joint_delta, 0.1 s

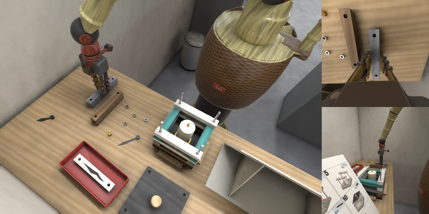R joints 39 39 33 73 0 35 -45, 525 -401 45, -1 0 -100, 10 -99 -1, 27. Torso joints 361. Base. Camera 813 65 695, -48 -27 -83, -60 80 8

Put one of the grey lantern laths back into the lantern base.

R500485498509500508500473 B500500500
